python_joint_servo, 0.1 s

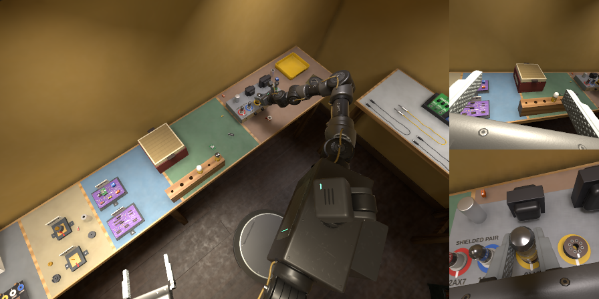R joints 77 82 -120 94 0 -27 -72, 518 -661 113, 72 -28 -64, -36 -93 0, 27. L joints -5 79 43 128 -49 15 -82, 468 378 511, 73 -64 -25, -67 -75 -3, 110. Torso joints 905. Base. Camera 280 246 1279, 20 -37 -91, -88 -47 1
right.servo_j([1.351, 1.435, -2.099, 1.645, -0.004, -0.475, -1.257])
right.gripper.move(0.027)
left.servo_j([-0.089, 1.373, 0.748, 2.240, -0.856, 0.257, -1.431])
left.gripper.move(0.110)
torso.move(0.905)
base.move(0.000, 0.000, 0.000)

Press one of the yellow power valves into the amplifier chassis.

right.servo_j([1.331, 1.419, -2.107, 1.622, 0.019, -0.466, -1.252])
right.gripper.move(0.001)
left.servo_j([-0.089, 1.383, 0.737, 2.240, -0.843, 0.251, -1.428])
